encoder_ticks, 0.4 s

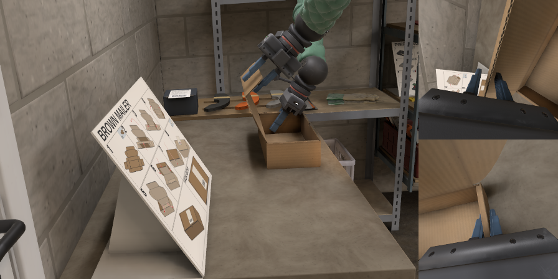R joints 83 48 -117 124 -153 67 -81, 674 -182 25, 58 -1 -82, -2 -100 0, 9. L joints 100 30 -116 122 36 -75 17, 751 20 212, 75 -1 -67, -67 1 -75, 30. Torso joints 750. Base. Camera 837 1195 463, 3 -95 -32, -100 -1 -6
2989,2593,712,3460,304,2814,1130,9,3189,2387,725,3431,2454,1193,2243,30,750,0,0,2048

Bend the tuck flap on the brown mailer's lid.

3001,2601,716,3477,311,2826,1127,34,3203,2394,736,3466,2468,1167,2248,30,750,0,0,2048
